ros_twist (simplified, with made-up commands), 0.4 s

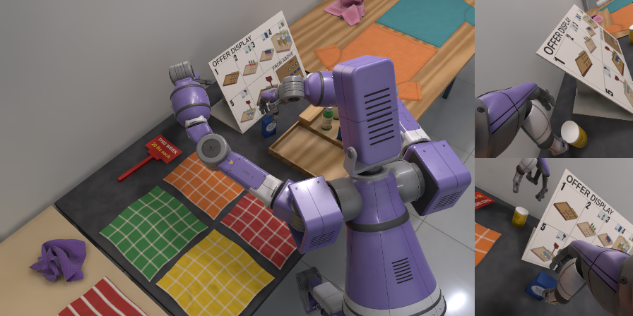R 581 115 102, 0 0 -100, 97 24 0, 41, tips 16 19 125, 24 75 125, 7 74 125, -10 40 66. L 712 351 149, 0 0 -100, -94 33 0, 70, tips 15 -4 124, 24 -90 125, 6 -89 126, -10 -40 66. Base. Camera -501 544 1256, 62 -17 -77, -31 -95 -3

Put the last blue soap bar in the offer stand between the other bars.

right_twist: {linear: {x: 0.000, y: -0.001, z: -0.035}, angular: {x: 0.00, y: 0.00, z: 0.00}}
right_gripper: {position: 0.041}
right_thumb: {thumb_x: 0.000, thumb_y: 0.000, thumb_z: 0.000}
right_index: {index_x: 0.000, index_y: 0.000, index_z: 0.000}
right_middle: {middle_x: 0.000, middle_y: 0.000, middle_z: 0.000}
right_ring: {ring_x: 0.000, ring_y: 0.000, ring_z: 0.000}
left_twist: {linear: {x: 0.000, y: 0.000, z: 0.000}, angular: {x: 0.00, y: 0.00, z: 0.00}}
left_gripper: {position: 0.070}
left_thumb: {thumb_x: 0.000, thumb_y: 0.000, thumb_z: 0.000}
left_index: {index_x: 0.000, index_y: 0.000, index_z: 0.000}
left_middle: {middle_x: 0.000, middle_y: 0.000, middle_z: 0.000}
left_ring: {ring_x: 0.000, ring_y: 0.000, ring_z: 0.000}
cmd_vel: {linear: {x: 0.000, y: 0.000}, angular: {z: 0.000}}
